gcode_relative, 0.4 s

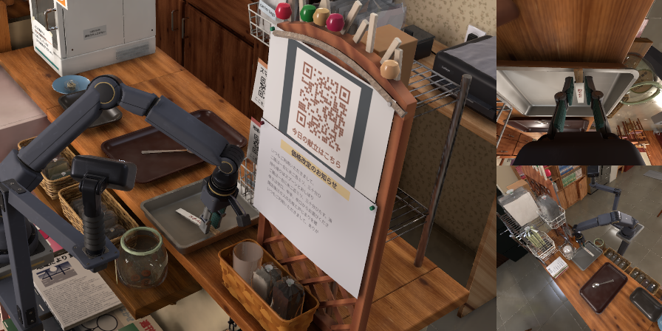R 525 -202 48, -2 25 -97, -100 -7 0, 20. Camera -287 -1327 1224, 51 63 -58, 80 -59 6

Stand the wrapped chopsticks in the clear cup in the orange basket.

G91 G1 X-0.4 Y-0.8 Z9.1 A0.0 B0.0 C0.0 S0.0
